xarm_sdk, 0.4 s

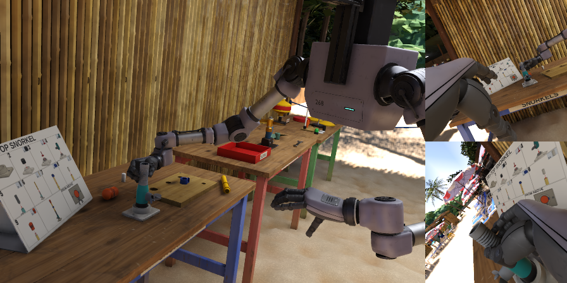R 562 -372 143, 27 95 -16, 96 -27 1, 25, tips 18 26 124, 22 66 126, 5 66 125, -12 44 55, -28 40 51. L 389 182 202, 17 -64 -75, -52 59 -62, 96, tips 15 12 123, 26 -105 124, 5 -106 125, -16 -106 122, -40 -102 103. Base. Camera 1113 831 587, -55 -80 -22, -83 54 11
right.set_servo_cartesian([561.9, -371.7, 143.4, 175.4, -80.7, 78.7])
right.set_gripper_position(222)
right.move_thumb(17.6, 26.0, 124.0)
right.move_index(22.2, 66.3, 125.7)
right.move_middle(5.0, 65.8, 125.2)
right.move_ring(-11.9, 43.7, 54.9)
right.move_little(-27.8, 40.4, 50.7)
left.set_servo_cartesian([389.2, 182.2, 202.3, -140.1, -13.3, -149.5])
left.set_gripper_position(850)
left.move_thumb(15.0, 12.0, 123.1)
left.move_index(25.9, -105.4, 124.4)
left.move_middle(5.0, -106.2, 125.3)
left.move_ring(-16.1, -106.4, 121.7)
left.move_little(-39.7, -102.0, 103.2)
base.move(0.0, 0.0, 0.0)

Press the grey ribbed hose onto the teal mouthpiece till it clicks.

right.set_servo_cartesian([562.0, -371.7, 145.6, 175.9, -80.7, 78.2])
right.set_gripper_position(92)
right.move_thumb(18.6, 47.5, 118.1)
right.move_index(21.2, 53.2, 121.7)
right.move_middle(5.0, 54.8, 121.3)
right.move_ring(-11.9, 42.7, 55.9)
right.move_little(-27.8, 40.4, 50.6)
left.set_servo_cartesian([389.5, 182.0, 202.3, -140.1, -13.3, -149.5])
